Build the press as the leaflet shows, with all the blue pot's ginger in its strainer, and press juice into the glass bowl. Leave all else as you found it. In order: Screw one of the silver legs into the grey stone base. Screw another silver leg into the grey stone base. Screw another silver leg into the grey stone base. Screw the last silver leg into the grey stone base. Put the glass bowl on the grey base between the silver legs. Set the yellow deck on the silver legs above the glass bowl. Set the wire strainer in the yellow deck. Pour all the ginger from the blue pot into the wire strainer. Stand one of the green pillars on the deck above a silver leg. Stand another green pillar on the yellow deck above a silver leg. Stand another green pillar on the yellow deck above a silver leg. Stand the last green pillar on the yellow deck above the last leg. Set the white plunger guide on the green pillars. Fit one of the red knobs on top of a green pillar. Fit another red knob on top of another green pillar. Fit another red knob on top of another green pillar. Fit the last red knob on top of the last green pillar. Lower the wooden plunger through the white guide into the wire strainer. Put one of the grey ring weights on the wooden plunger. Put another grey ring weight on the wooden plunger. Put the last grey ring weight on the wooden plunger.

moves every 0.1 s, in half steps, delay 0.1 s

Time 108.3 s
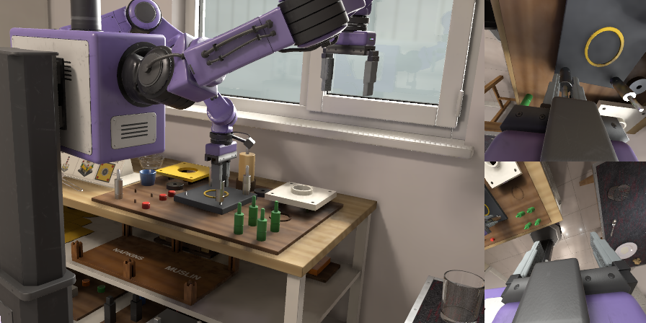C514 R563527525500600500575500434094e530489450 L492607596500600499554500584024e435491596

L504506505
L507506504
L507506499
L506506497
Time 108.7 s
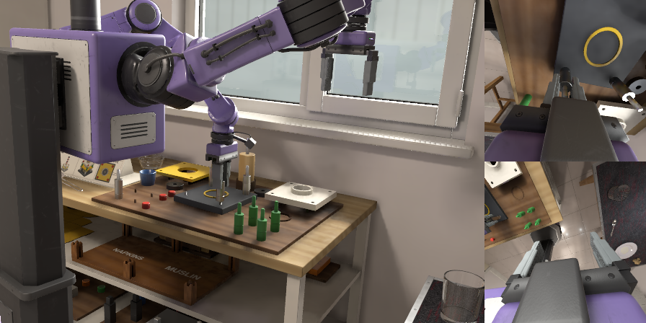C514 R562527525500600500575500434094e530489450 L492607596499600500554500584024e436491595

hold
L506504494
L507504492
L503506490
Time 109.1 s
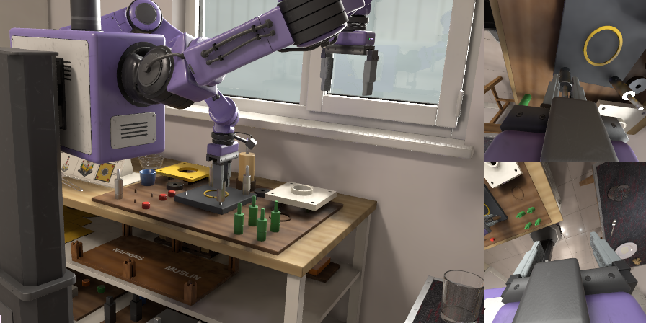C514 R563527525500600500575500434094e530489450 L493607596500600501554500584024e436491594

hold
L499504497
hold
L500506500
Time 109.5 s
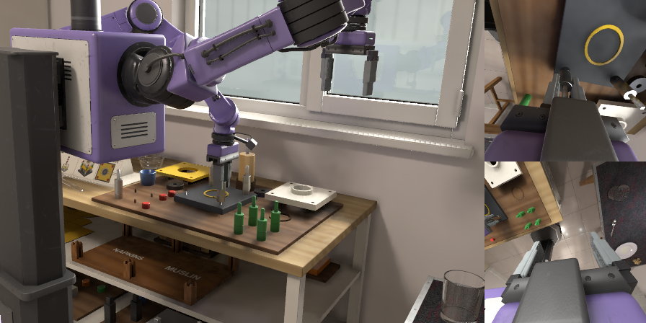C514 R563527525500600500575500434094e530489450 L493608595500600501554499584024e436491594

hold
L500502500
L500502500
L500504500
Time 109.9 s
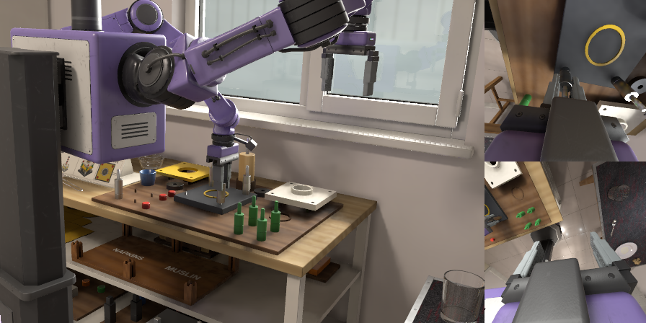C514 R563527525500600500575500434094e530489450 L493608595500600500554500584024e436491594

L500506500503500499500
L500508500
L500506500
L500508500
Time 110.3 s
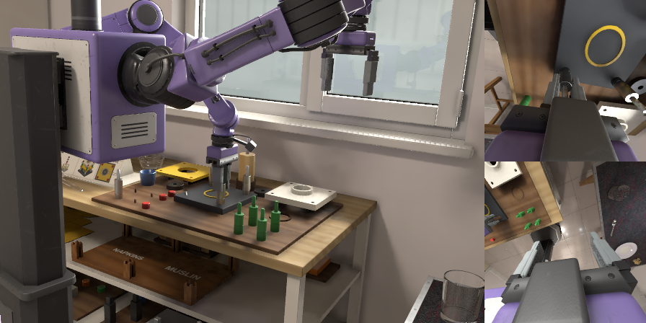C514 R562527525500600500575500434094e530489450 L493609595500600501554499584024e437492594

L500510500
hold
L500510500500498500500
L500508500
L500506500
L500506500497500501500
L502500501500500500500
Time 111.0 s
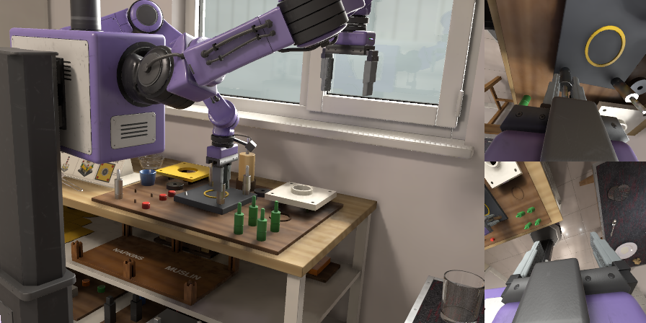C514 R563527525500600500575500434094e530489450 L493609595500600501554499584024e437492594

hold
hold
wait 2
L502502501500548500500
L502502501500596500500
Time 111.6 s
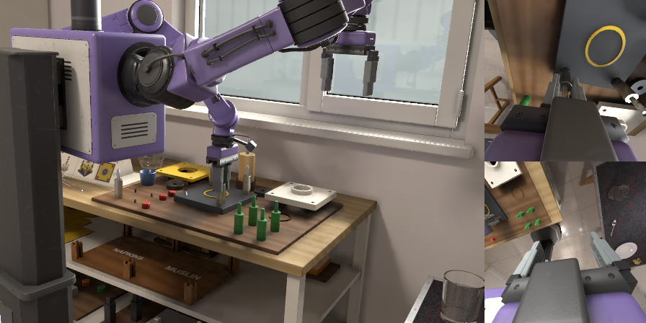C514 R563527525500600500575500434094e530489450 L493609595500600501558499581024e436492594

L500502500500632500500e479524550
L500502500500646500500
L499502502500650500500
L499502502500650500500e474538554
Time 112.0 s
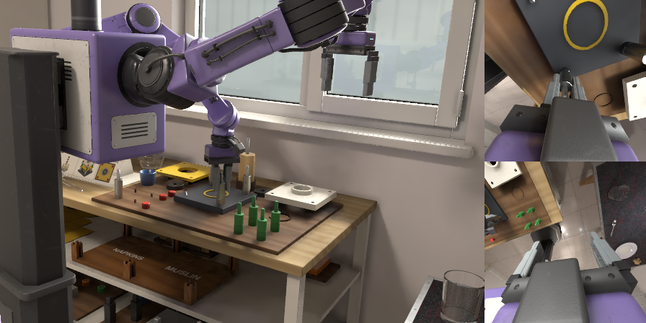C514 R563528525500600500575500434094e530489450 L493609595500600501599500517024e433495602

L501502503498650499500
L501502503498650499500
L501502503498650499500e475544543
L501502503500650500500
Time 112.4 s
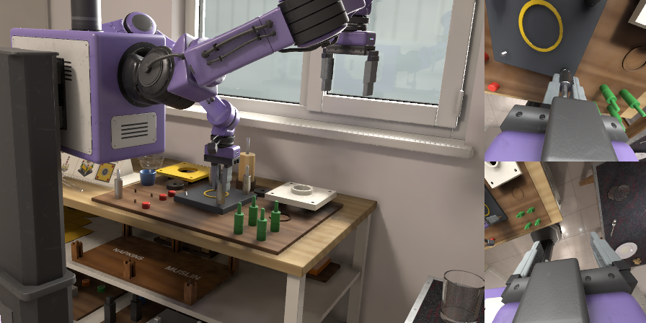C514 R563527525500600500575500434094e530489450 L493609595501600500577500436024e429501610

L501502503500650500500e474546538
L501502503500650500500
L501502503498650499500e478550531
L501502503500650500500
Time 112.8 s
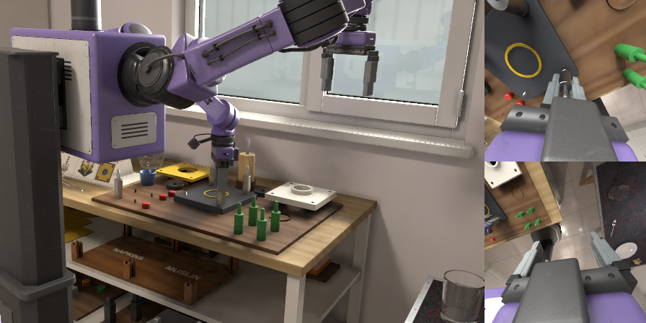C514 R563527525500600500575500434094e530489450 L493609595501600500502500400024e425508615

L501504503500650500500e484546521
L501504503500650500500
L501504503500650500500e484544516
L501504503500650500500
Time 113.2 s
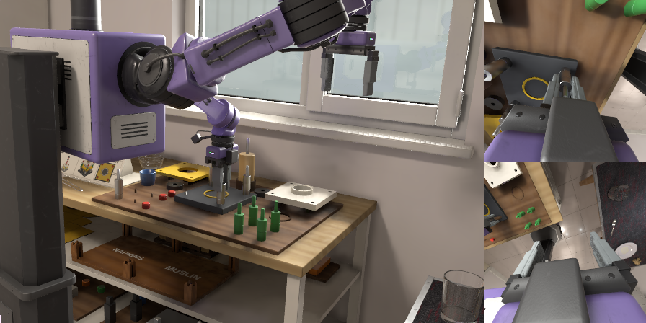C514 R563527525500600500575500434094e530489450 L493609595500600500425500434024e422515618

L502504501500650500500e489540512
L502504501500650500500
L502504501500650500500e486538508
L502504501500650500500
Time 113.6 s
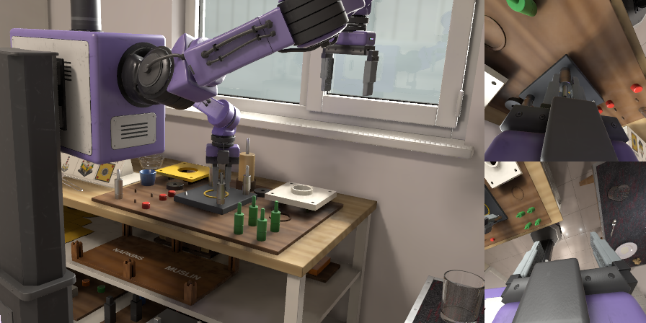C514 R563527525500600500575500434094e530489450 L493609595500600500401500513024e420521620

L502504501500650500500e491536504
L502504501500650500500
L502504501500650500500e492536502
L502504501500642500500
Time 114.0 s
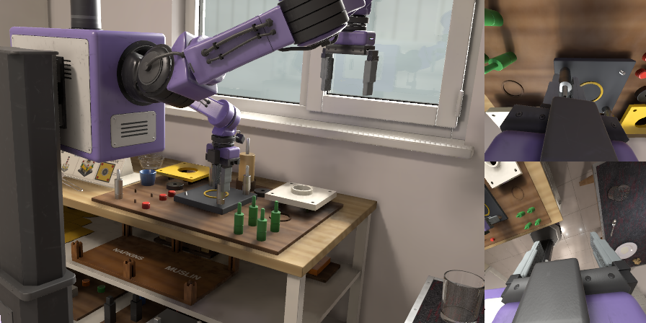C514 R562527525500600500575500434094e531489450 L493609595500600500445500584024e418526621

L502504501500602500500
L502504501500556500510
L502504501500522500509
hold
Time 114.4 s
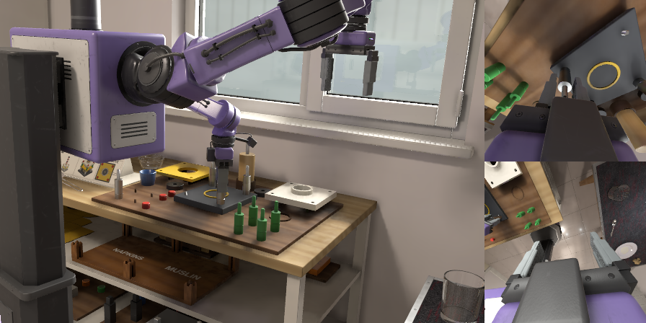C514 R563528525500600500575500434094e530489450 L493610596500600500487499599033e418528621

hold
hold
hold
hold
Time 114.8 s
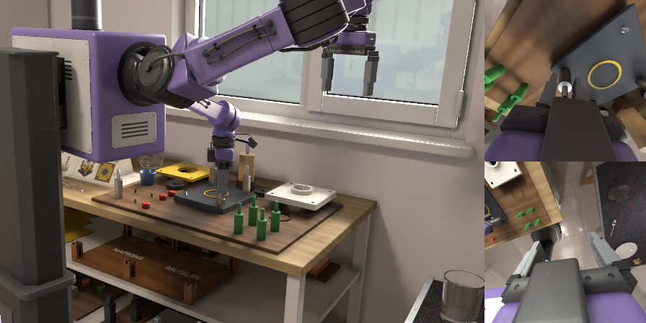C514 R563527525500600500575500434094e530489450 L493610596500600500488499599033e418528621

L500500500500452500500e503496499
L500500500500404500500
L500500500500368500500e508478498
L498498499500356500500
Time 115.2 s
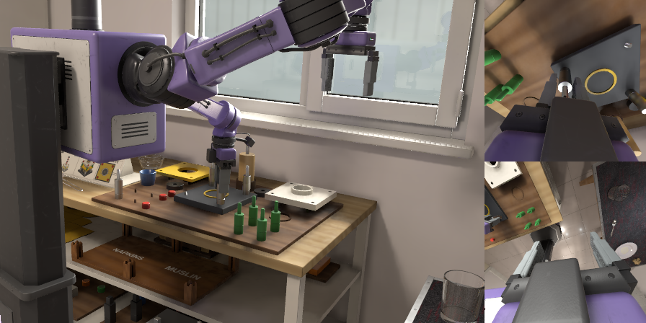C514 R563528525500600500575500434094e530489450 L493610596500600500449500586033e418526621

L497498501500352500500e505474499
L500498500500350500500
L500500500500350500500e513472494
L500500500500350500500
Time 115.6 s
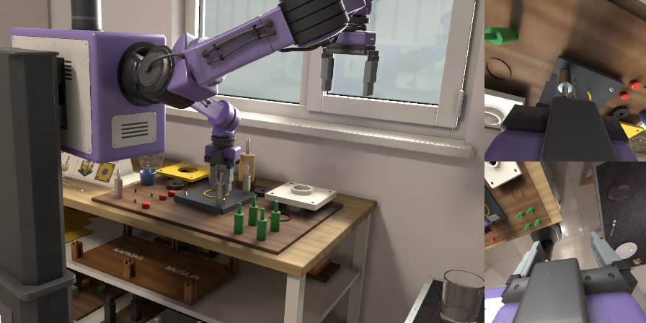C514 R563527525500600500575500434094e530489450 L493609596500600500402500518033e420521620

L499500502499350502500e511472493
L499500502499350502500
L500500500499350502500e510468490
L500500500500352500500
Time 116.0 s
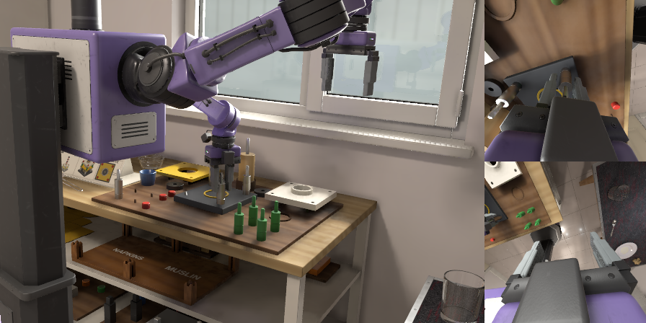C514 R563527525500600500575500434094e530489450 L493610596500600499422499437033e422516619

L500498500500352500500e515466486
L500498500500350500500
L500498500500350500500e515462481
L500500500500350500500
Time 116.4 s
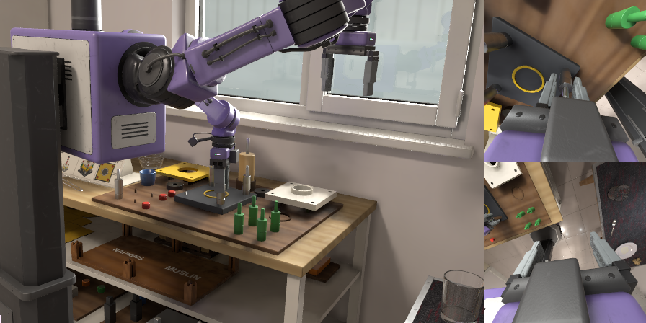C514 R563528525500600500575500434094e530489450 L493609596501600500497500400033e424510616

L500500500500350500500e520460472
L500500500500350500500
L500498500500350500500e524462465
L499498502500352500500
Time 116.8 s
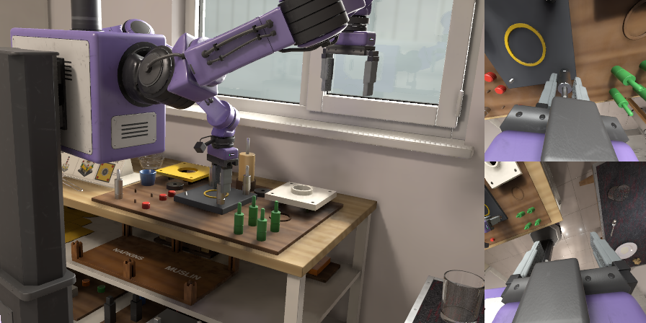C514 R563528525500600500575500434094e530489450 L493610596501600500566499425033e427504612

L499500502500352500500
L500500500500352500500e525466457
L500500500500350500500
L500498500500350500500
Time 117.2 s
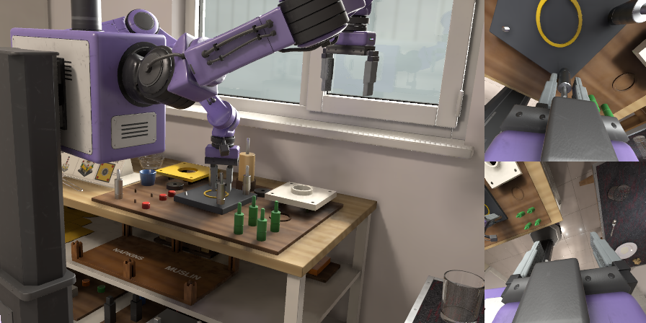C514 R563528525500600500575500434094e530489450 L493610595501600501599499512033e432497603

L500498500500350500500e523472451
L500498500500360500500
L500500500500398500500
L499500502500444500467
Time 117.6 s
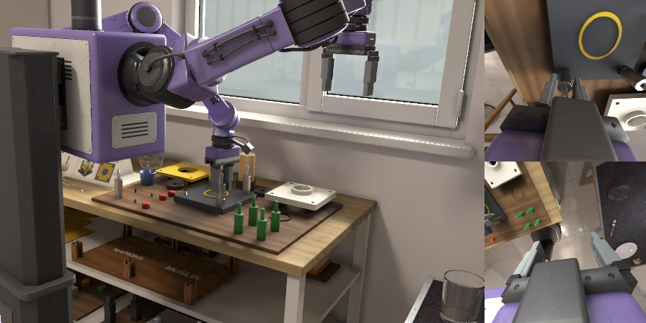C514 R563528525500600500575500434094e530489450 L493609595500600501567499575033e436493597

L500500500
hold
hold
hold
hold
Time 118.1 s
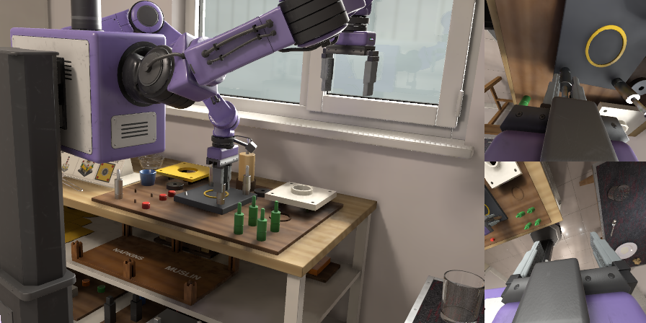C514 R563528525500600500575500434094e530489450 L493610595500600501554500584024e437492594

L499500502500548500500
L499500502500596500500e481514537
L499500502500632500500
L499500502500644500500
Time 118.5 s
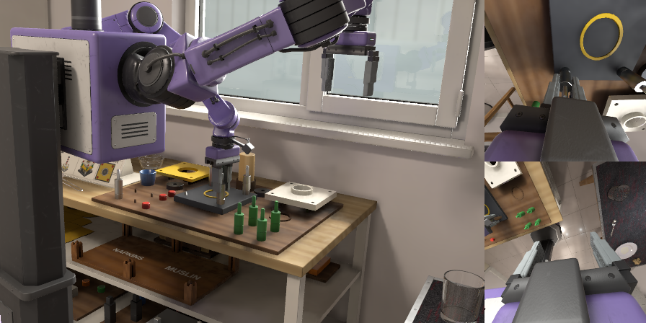C514 R563528525500600500575500434094e530489450 L493610595500600501583500555024e435494599

L501500503500648500500e472532553
L501500503500650500500
L501500503498650499500
L501500503498650499500e471540548
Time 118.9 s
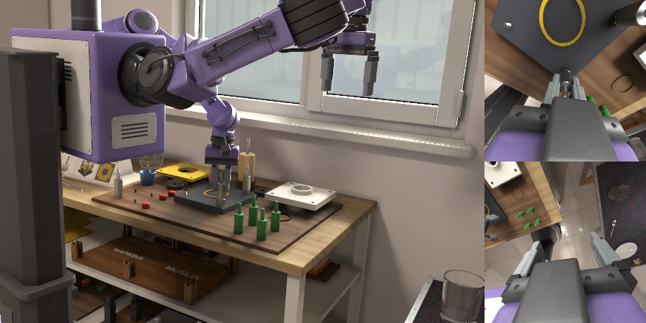C514 R563527525500600500575500434094e530489450 L493610595501600501596500473024e431499607

L501500503498648499500
L501500503498648499500e472544541
L502500504500648500500
L502500504500650500500e478546531
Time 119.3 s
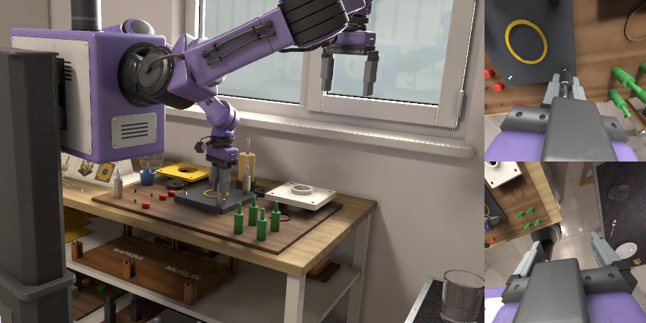C514 R563527525500600500575500434094e530489450 L492610595501600500543500410024e426506613

L502500504500650500500
L502500504498650499500e482546524
L503500502498650499500
L503500502500648500500e483544518
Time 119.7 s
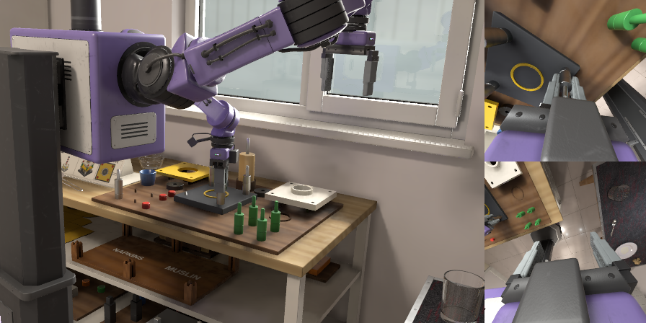C514 R563527525500600500575500434094e530489450 L492610596501600500459500409024e423513617

L503500502500648500500
L502500501500648500500e485544514
L502500501500650500500
L502500501499650502500
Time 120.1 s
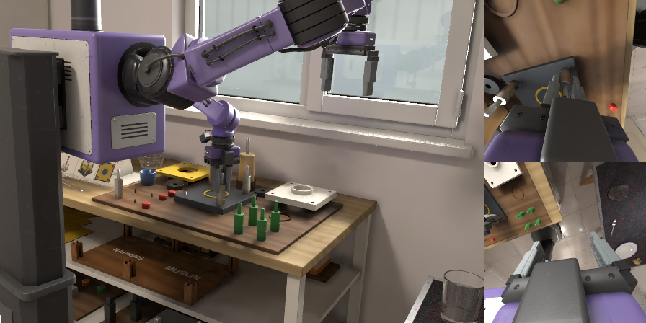C514 R563527525500600500575500434094e530489450 L493610596500600500404500471024e420519620

L502500501500650500500e493534505
L502500501500650500500
L500500500500650500500e494534503
L500500500500650500500
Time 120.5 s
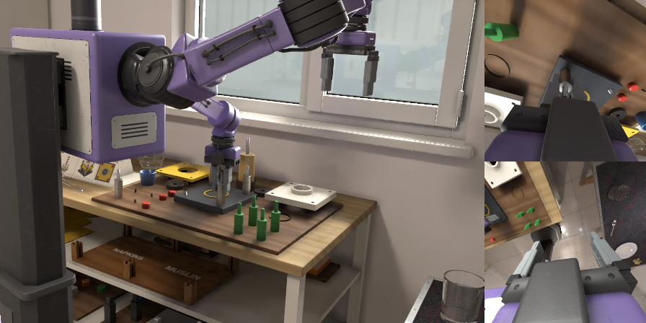C514 R563527525500600500575500434094e530489450 L493610596500600500416500554024e419524621

L500500500500650500500e492532502
L500500500500642500500
L500500500500602500500
L500500500500556500510
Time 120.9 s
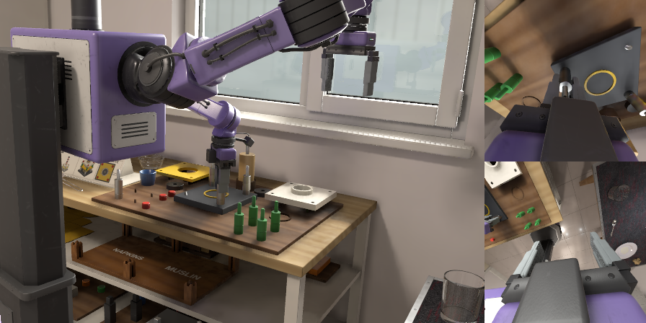C514 R563528525500600500575500434094e530489450 L493610596500600500479500598024e418528621

L500500500500520500509
hold
hold
hold
hold
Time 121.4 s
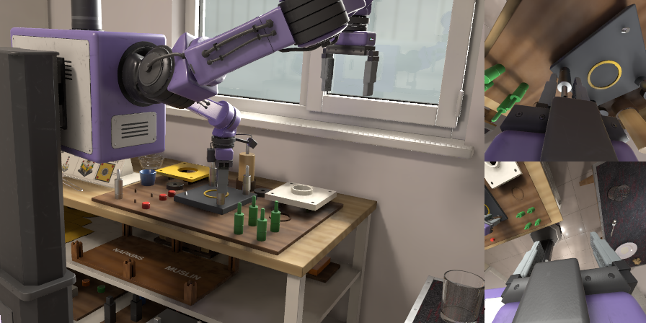C514 R563528525500600500575500434094e530489450 L493610596500600500487500599033e417529621

hold
L500500500500454500500e503498499
L500500500500406500500
L499500502500368500500e511480497
L500500500500356500500
